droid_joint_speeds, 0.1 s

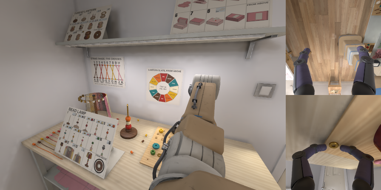R joints 21 115 -113 129 -22 -28 155, -133 -549 11, -39 -17 -90, 42 -91 -1, 32, tips 0 -25 130, 0 24 130. L joints 139 27 -137 75 -83 45 -148, 435 361 296, 0 0 -100, 0 -100 0, 126, tips 0 75 146, 0 -74 147. Torso joints 481. Base. Head -69 19. Camera 55 -89 593, 34 -88 -33, -93 -36 0

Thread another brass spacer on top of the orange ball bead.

[0.00, -0.01, 0.01, -0.01, -0.01, 0.01, 0.01, 0.74, 0.000, -0.010, 0.005, 0.000, 0.000, 0.000, 0.00, -0.01, 0.00, 0.00, 0.00, 0.00, 0.00, 0.00, 0.000, 0.000, 0.000, 0.000, 0.000, 0.000, 0.000, 0.000, 0.000, 0.00, 0.00, 0.00]
